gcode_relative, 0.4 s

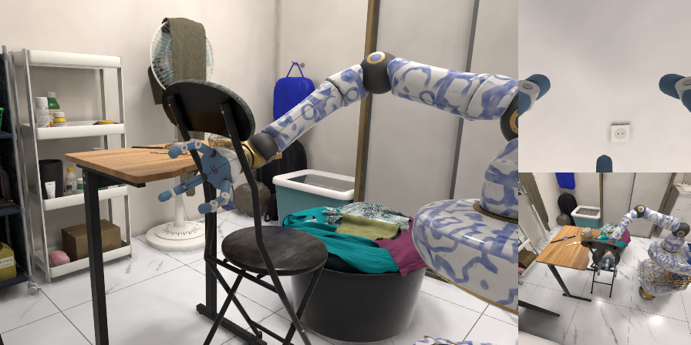R 538 407 697, -9 98 -18, -87 1 49, 111, tips 0 -63 147, 55 32 147, -55 32 146. Base. Camera -40 821 875, 66 -72 -21, -73 -68 2

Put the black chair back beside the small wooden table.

G91 G1 X28.3 Y-12.9 Z-1.1 A-0.6 B0.0 C-0.6 S111.4
